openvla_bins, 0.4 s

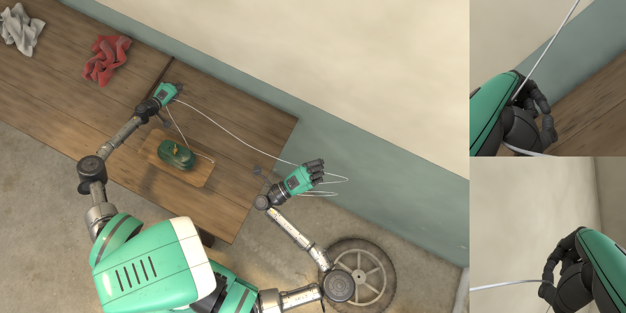R 275 23 1403, 86 -33 38, 23 -42 -88, 0, tips 17 40 106, 19 50 107, 6 45 63, -10 43 56, -22 42 51. L -237 -268 1914, 31 -14 94, -51 81 29, 0, tips 18 -39 106, 19 -55 108, 6 -43 74, -10 -40 66, -21 -39 60. Base. Camera 1776, 3 -34 -94

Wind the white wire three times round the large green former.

128 127 128 128 128 128 0 128 128 128 128 128 128 128 128 128 128 128 128 128 128 128 128 128 128 128 128 128 0 128 127 129 128 128 128 128 128 128 128 128 128 128 128 128 128 128 128
